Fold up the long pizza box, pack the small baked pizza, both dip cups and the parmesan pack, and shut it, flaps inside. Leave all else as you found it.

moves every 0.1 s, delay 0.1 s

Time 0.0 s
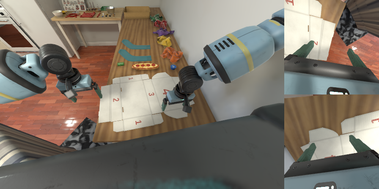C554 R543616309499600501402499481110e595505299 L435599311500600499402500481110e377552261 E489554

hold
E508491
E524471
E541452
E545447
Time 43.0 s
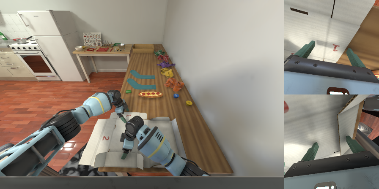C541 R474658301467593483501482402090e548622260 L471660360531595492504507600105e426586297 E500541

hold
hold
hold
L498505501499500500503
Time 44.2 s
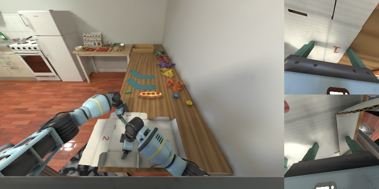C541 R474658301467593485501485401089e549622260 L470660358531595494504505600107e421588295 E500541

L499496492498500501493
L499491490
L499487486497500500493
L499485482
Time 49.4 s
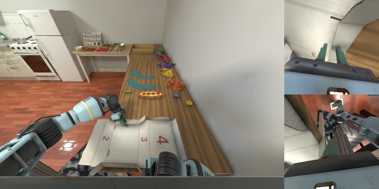C541 R502652265463593495498494400000e591626241 L470653339531593480506519598029e407588289 E500541

hold
hold
R503511507505501500500
R505519515511502500512
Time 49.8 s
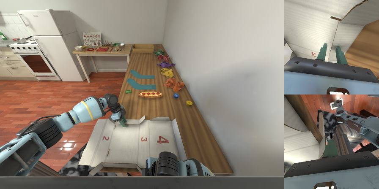C541 R502653265462593496498494400000e592626240 L470653338531593480506519598029e407589289 E500541

R505517522512503500500
R502513526509502499527
R500505520502500500500
R500500514496499500526
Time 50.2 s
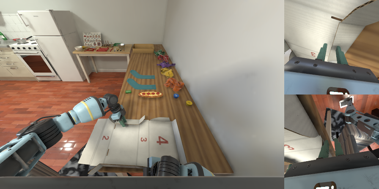C541 R504658272463592510496509400026e594625239 L470653339531593480506519598030e407589289 E500541

R496499511493499500500
R491499510494499500524
R483498508496499500500
R479498507
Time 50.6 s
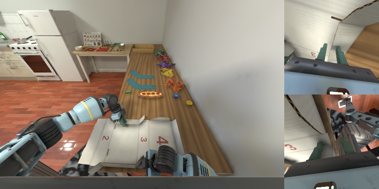C541 R501658278463593502497501400070e589625246 L470654338531593480506519598030e407589289 E500541

R475497504
R475496502500500500482
R477495499
R478495498500500500460
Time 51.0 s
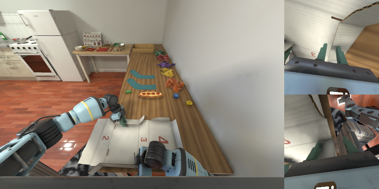C541 R491656279463593501497500400070e578626250 L470654338531593480506519598030e407589289 E500541

R481495500
R484496503500500501460
R491497502500500501460
R497499501500500500460
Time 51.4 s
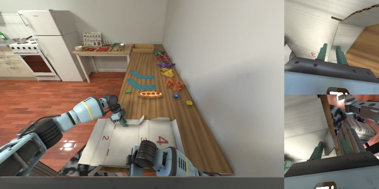C541 R483654279462593501497500400040e572627252 L470654338531593480506519598030e407589289 E500541

hold
R500501500
R500501499500500500497
hold
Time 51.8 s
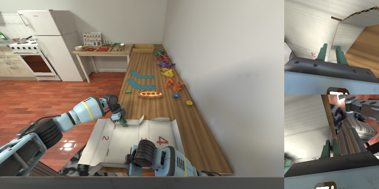C541 R483654280463593502497500400009e572627252 L470654338531593480506519598029e407589289 E500541

R500501499499499500497
R499501499499499500516
R496500500
R492497502500499500531
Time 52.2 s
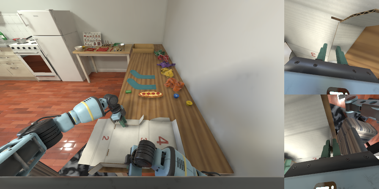C541 R483654279463593502496500400014e572627252 L470654338531593480506519598029e407589289 E500541

R487490505501500500500
R484483506502500500521
R492472505503500500500
R503466503503501500500
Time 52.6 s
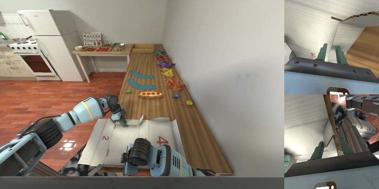C541 R478650281463593503497502400058e567626255 L470654338531593480506519598030e407589289 E500541

R506477502502501500500
R502492500
hold
hold
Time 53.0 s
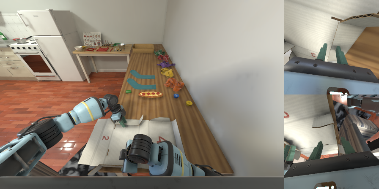C541 R479640281463593506496505400059e565625258 L470654338531593480506520598030e407589289 E500541

R500501501
hold
hold
hold
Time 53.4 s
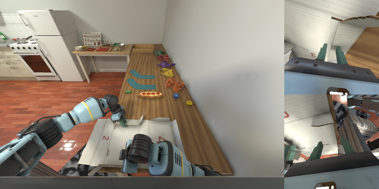C541 R479640281463593506496505400059e565625258 L470654338531593480506520598029e407589289 E500541

hold
R499502524499500500517 L500496505506500500510
R498506548498501500529 L500484513513500500500
R498511557498501500500 L500471522519498500500
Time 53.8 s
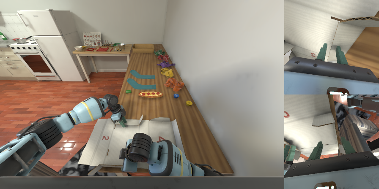C541 R479641288463593506496504400075e564622262 L470653339531594485506513599039e404588289 E500541

R499517553498500500518 L499466527521497500488
R499524546498500500500 L486472529516497501500
R499528539 L471483530509498503476e489485501
R499531528499500500500 L462492531505499502500
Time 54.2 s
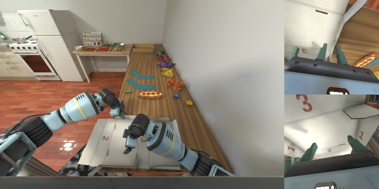C541 R478649310463593503495501400100e561618270 L466640351529595511502488599021e398582288 E500541

R500530518 L462496532503500499486
R500522508 L463500531502500497500
R500512502 L466503529501500495500
R501508499 L477515519499500497500
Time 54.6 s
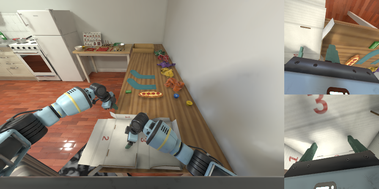C541 R478658316463593502495500400100e560617270 L452639363530594515502484599000e397580288 E500541

R501507499 L488528507497501499500
R501508499500500500500 L493534501494501500500
L491532500492501501500
L494520499
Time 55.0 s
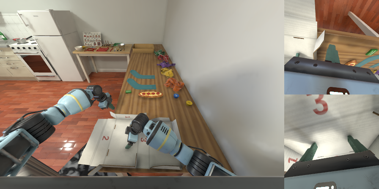C541 R478659317462592502495500400100e560617270 L444648368534594510502489599000e403583291 E500541

L498507500
hold
hold
hold
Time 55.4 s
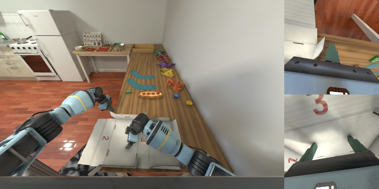C541 R478659317462592502495500400100e560618270 L443653368533594506503493600000e408584292 E500541

hold
L499500500
L499499500
hold
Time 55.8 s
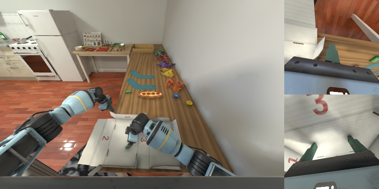C541 R478659317462592502495500400100e560618270 L443653368533594506503493600000e407584292 E500541

hold
hold
R502511500 L496511494494501500500
R502514501 L494519486488502500512
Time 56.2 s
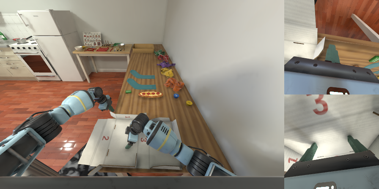C541 R478659317462592502495500400100e560618270 L442654367533594503504496600000e409584293 E500541

R502515501 L496515480488502501500
L497506479491502501525
L497503484497501500500
L499501489503500499526
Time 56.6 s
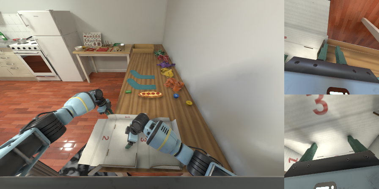C541 R478659317461592502495500400100e560618270 L441658359532594490506509599032e410585293 E500541

L503499491506499500500e471503484
L509499491506499500524e476501486
L517499492504499499500
L522499494
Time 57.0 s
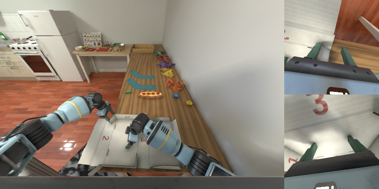C541 R478659317461592502495500400100e560618270 L443658355532595498505500600069e400587287 E500541

L525496498
L525495500499500500482
L523495502
L522495503500500500462
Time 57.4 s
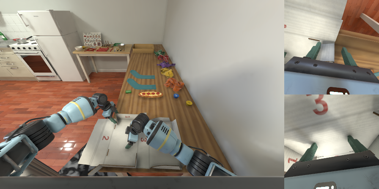C541 R478659317461592502495500400100e560618270 L454656353532595498505500600060e401588287 E500541

L519495502
L516496500500500499471
L509497499
L502499500500500500491
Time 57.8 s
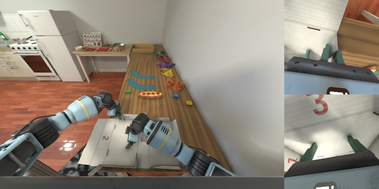C541 R478659317461592502495500400100e560618270 L461654353533595499505500600011e404588289 E500541

L500501501
L500501500499500500496
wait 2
L500501500499500500504
L500501500499500500516
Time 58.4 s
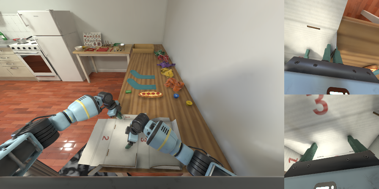C541 R478659317461592502495500400100e560618270 L461654353532595499505499600009e405588289 E500541

L503500498
L506498498500500500522
L512492498503499500500
L515484497507498499521
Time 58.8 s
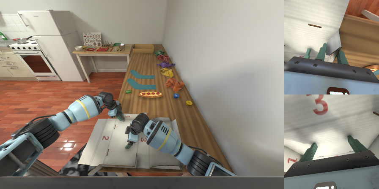C541 R478659317461592502495500400100e560618270 L463653352532595499505500600039e405588289 E500541

L507472497511498499500e478491493
L497466498512498499500e473487491
L494476500507499499500
L498493502502500499500
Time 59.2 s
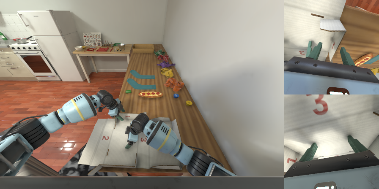C541 R478659317461592502495500400100e560618270 L466642350533593514502485599060e396584286 E500541

L500501502
hold
hold
hold
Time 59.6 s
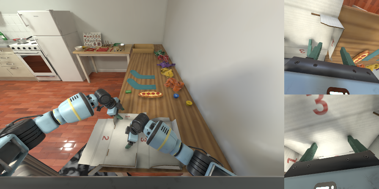C541 R478659317461592502495500400100e560618270 L466640350534593516502483598060e395584286 E500541

L488498480497500501490
L478494459494501501480
L474493449493502500500
L477495447492504501489
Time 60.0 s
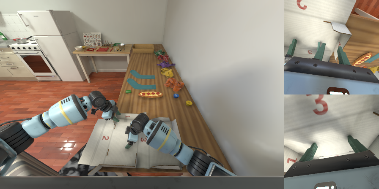C541 R478659317461592502495500400100e560618270 L458638336533594509503489599040e385582278 E500541

L480497446492506502500
L483499445493507503490e475490477
L485501444493509503500e478489478
L487502443492510503490
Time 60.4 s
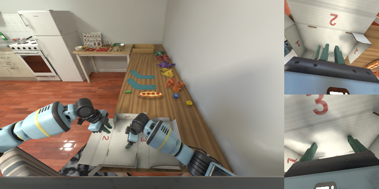C541 R478659317461592502495500400100e560618270 L452636315530595499512498599019e376579270 E500541

L488501442492511502500
L488502442492510502492
L487503442491509502500
L487504443491508502500
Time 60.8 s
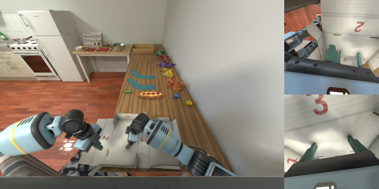C541 R478659317461592502495500400100e560618270 L446636290525595484526509596000e368576260 E500541

L488506444491506501500
L488509448492503500500
L490518468499501500500
L493528488508499500500
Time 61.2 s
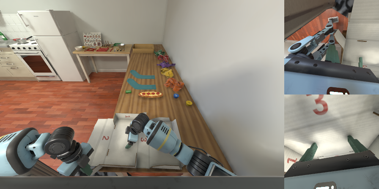C541 R478659317461592502495500400100e560618270 L441641266523594474533518593000e361572247 E500541

L492533501514498499500
L491531504514498499500
L493519503509499500500
L497507502
